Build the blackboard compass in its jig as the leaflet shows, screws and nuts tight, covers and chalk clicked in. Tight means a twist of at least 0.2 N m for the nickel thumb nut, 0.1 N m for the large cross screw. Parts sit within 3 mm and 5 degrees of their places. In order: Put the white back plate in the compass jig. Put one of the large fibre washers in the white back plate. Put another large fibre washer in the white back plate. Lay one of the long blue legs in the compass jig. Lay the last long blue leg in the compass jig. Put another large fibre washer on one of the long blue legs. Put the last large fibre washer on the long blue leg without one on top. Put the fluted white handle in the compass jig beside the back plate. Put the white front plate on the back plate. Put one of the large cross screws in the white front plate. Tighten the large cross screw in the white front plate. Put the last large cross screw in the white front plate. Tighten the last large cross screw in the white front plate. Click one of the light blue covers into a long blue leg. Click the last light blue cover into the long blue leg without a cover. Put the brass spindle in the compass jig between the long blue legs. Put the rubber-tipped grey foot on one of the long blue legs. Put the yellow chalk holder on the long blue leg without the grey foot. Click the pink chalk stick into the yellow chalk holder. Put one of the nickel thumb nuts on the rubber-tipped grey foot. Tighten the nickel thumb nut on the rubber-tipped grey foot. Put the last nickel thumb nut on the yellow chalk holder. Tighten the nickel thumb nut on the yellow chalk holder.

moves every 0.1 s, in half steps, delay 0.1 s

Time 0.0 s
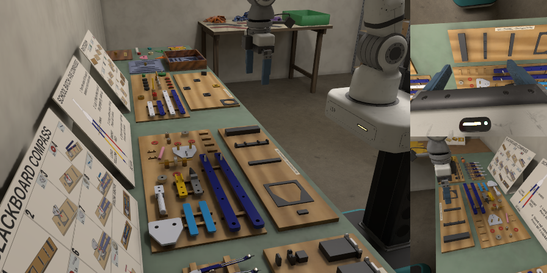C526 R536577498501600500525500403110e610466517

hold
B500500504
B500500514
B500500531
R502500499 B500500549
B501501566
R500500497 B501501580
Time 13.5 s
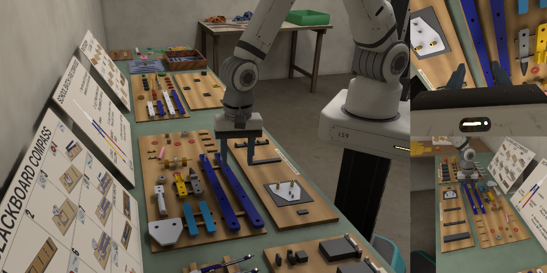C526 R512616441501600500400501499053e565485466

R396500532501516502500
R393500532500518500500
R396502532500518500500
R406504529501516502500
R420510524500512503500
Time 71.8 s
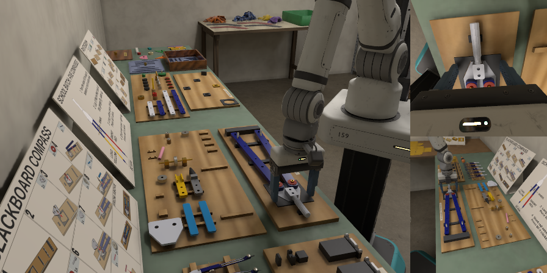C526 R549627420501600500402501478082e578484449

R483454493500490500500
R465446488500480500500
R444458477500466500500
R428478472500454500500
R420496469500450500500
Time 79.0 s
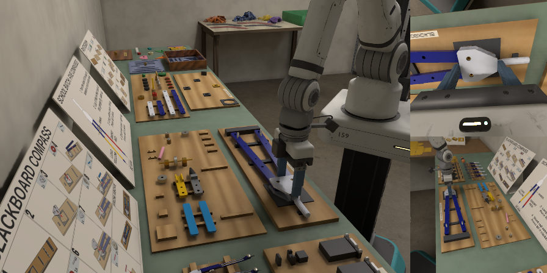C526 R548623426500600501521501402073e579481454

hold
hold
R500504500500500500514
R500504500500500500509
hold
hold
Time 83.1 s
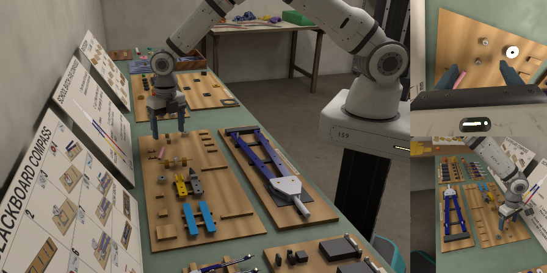C526 R468624498501600500582499557073e539505496

R500518500498500501460
R502504499498500501460
R502500499500500500465
hold
hold
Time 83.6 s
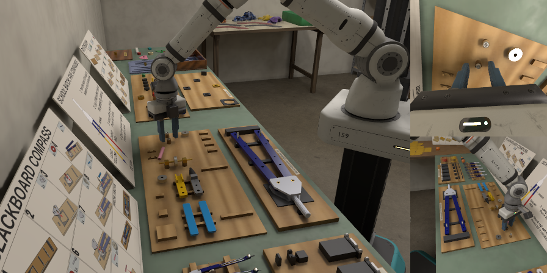C526 R469627498501600500582499557028e538507496

hold
hold
R500500500500500500480
hold
hold
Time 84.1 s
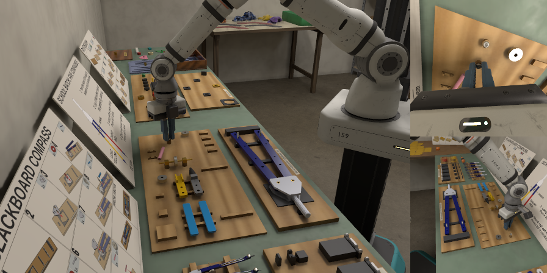C526 R469627498501600500582499557010e538507496

hold
R500498500
R498490501
R500478500
R500468500
R503460497
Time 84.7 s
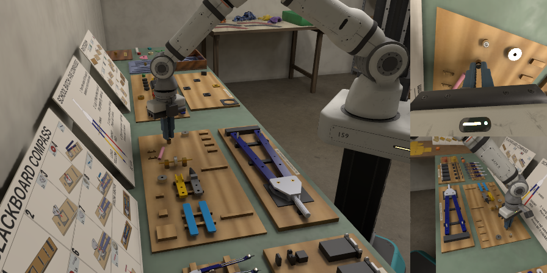C526 R468624498501600500582499557009e540505496

R515450490500494500500
R530446477500486500500
R553462457500476500500
R568486444500468500500
R577500439500464500500
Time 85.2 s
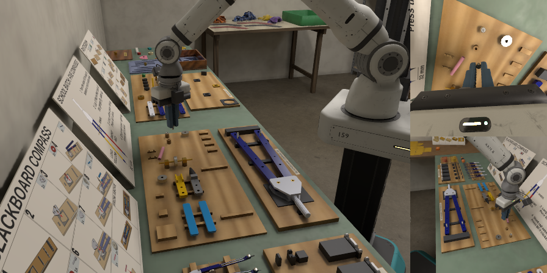C526 R476613492500600500574500567009e549494492

R578500438499464498500
R578500438499466498500
R578500438500466500500
R578500438500464500500
R577498439499464498500
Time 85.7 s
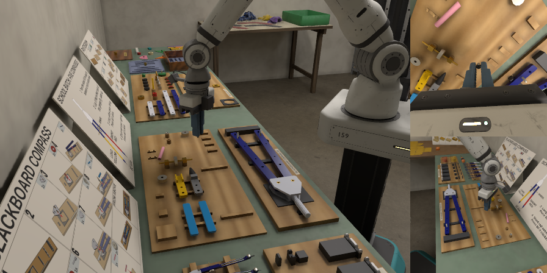C526 R497613476500600500549500587009e560484483

R577500439500464497500
R577500439500464500500
R577500436500464500500
R578498438499466498500
R577500439499466498500
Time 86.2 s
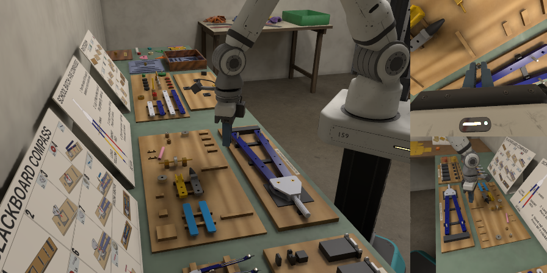C526 R517613459500600501518499598009e570479475

R577500439500464500500
R577500436500464500500
R577500436499464498500
R577500439499464498500
R575500440499464498500
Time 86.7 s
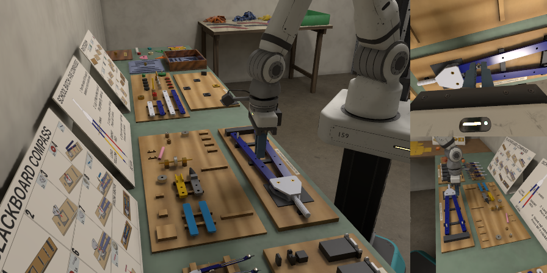C526 R537613443500600501486499599009e580475467

R571506444499468498500
R562512449499472498500
R541520468500482500500
R518524484500492500500
R505518496
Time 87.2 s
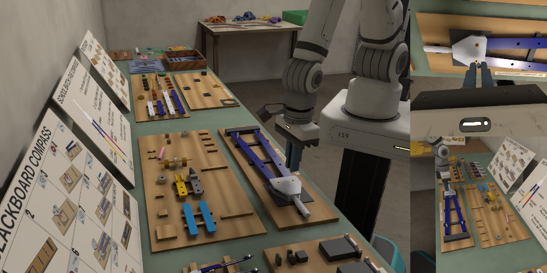C526 R552616432500600501463499593009e584476460

hold
hold
hold
R500506500
R500512500
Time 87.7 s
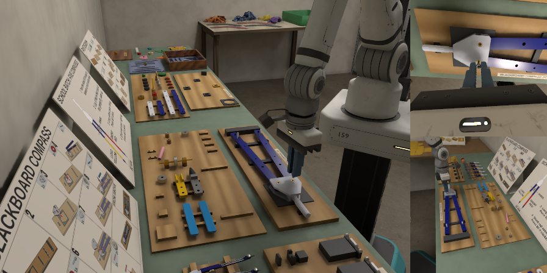C526 R552618431500600501463500593009e583476459

R500512500
R498508501
R500510500
R500512500
R500510500
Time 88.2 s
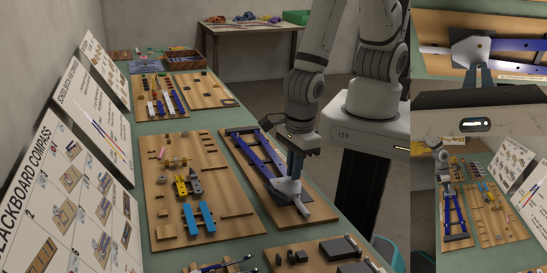C526 R552621431500600501463500593009e581478457

hold
R500502500
hold
R500502500500506500500
R500502500500546500500
R500502500500590500500
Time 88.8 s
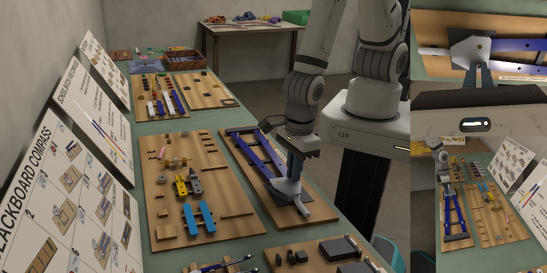C526 R552621431500600501475500597009e581478457

R500502500500614500500
R500502500500618500500
R500502500500618500500
R500502500500618500500
R500502500500620500500
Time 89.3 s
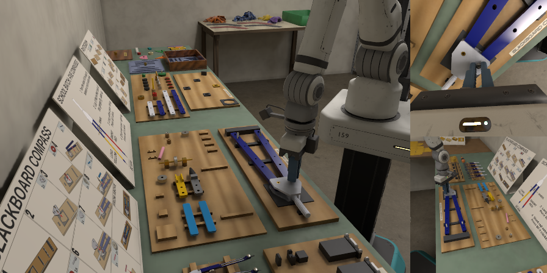C526 R552622431500600500577500564009e581478457

R500502500500620500500
R500502500500618500500
R500502500500618500500
R500502500500618500500
R500502500500620500500
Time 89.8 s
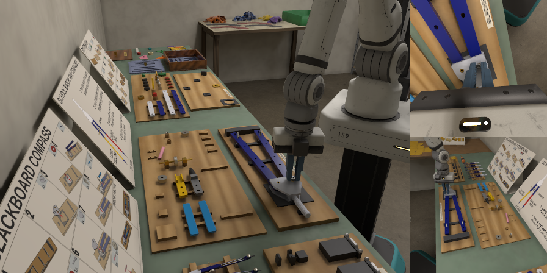C526 R552622431500600501597500474009e581478457

R500502500500620500500
R500502500500618500500
R500502500499618498500
R500502500499618498500
R500502500500620500500
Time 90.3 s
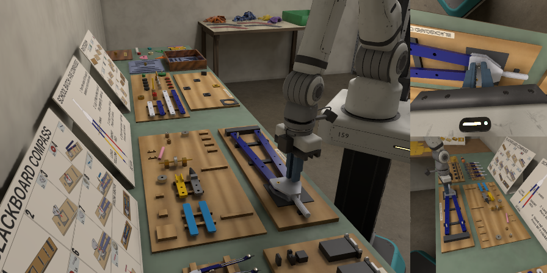C526 R552622431501600500525500403009e581478457

R500502500500620500500
R500502500500618500500
R500502500500618500500
R500502500500618500500
R500502500500620500500
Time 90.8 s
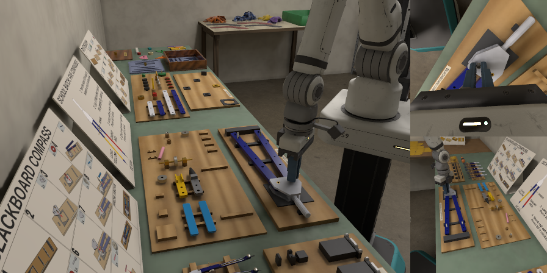C526 R552622431501600501428501431009e581478457

R500502500500620500500
R500502500500618500500
R500502500500618500500
R500502500500612500500
R500502500500572500500
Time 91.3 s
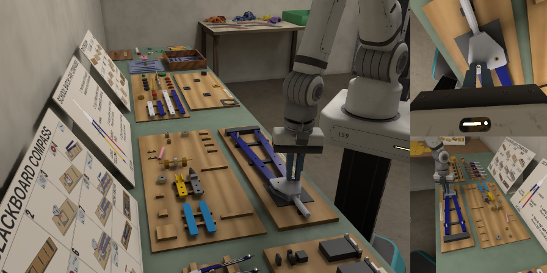C526 R552622431501600500404500527009e581478457

R500502500500528500500
hold
hold
R500502500500500500514
R500502500500500500509
hold
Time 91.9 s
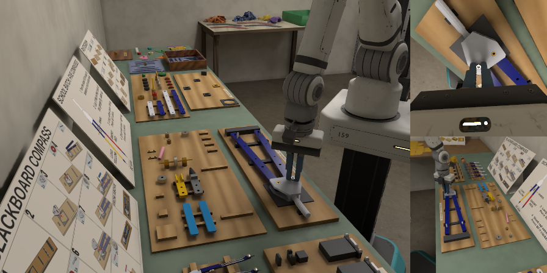C526 R552622431500600500408500539016e581478457

hold
R500498500500494500500
R500498500500454500500
R499498498500410500500
R500498500500388500500
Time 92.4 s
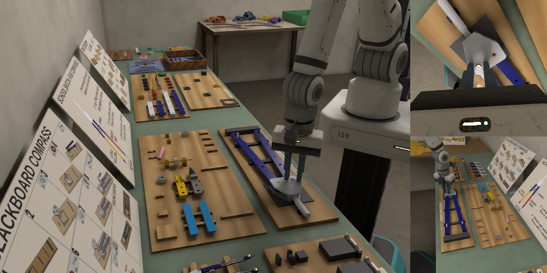C526 R552622431501600500402500518018e581478457

R500498500500384500500
R500500500500382500500
R500500500500382500500
R500500500500382500500
R500500500500382500500
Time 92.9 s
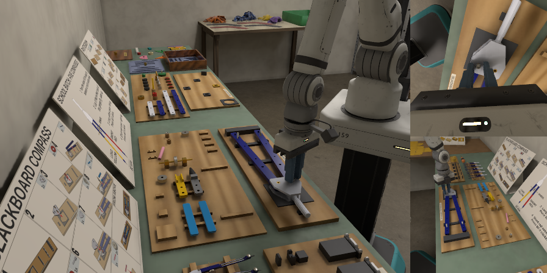C526 R552622431500600501435501424018e581478457

R500500500500382500500
R500500500500384500500
R500500500500384500500
R501500502500382500500
R500500500500382500500
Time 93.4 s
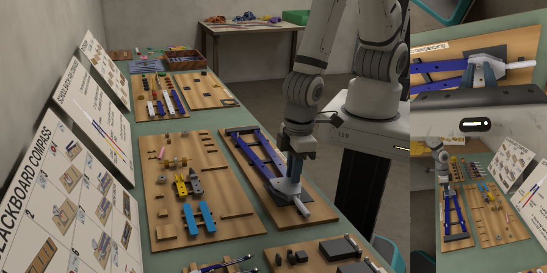C526 R552622431500600500534500406018e581478457

R500500500500382500500
R500500500500382500500
R500500500500382500500
R500498500501384502500
R500498500501384502500
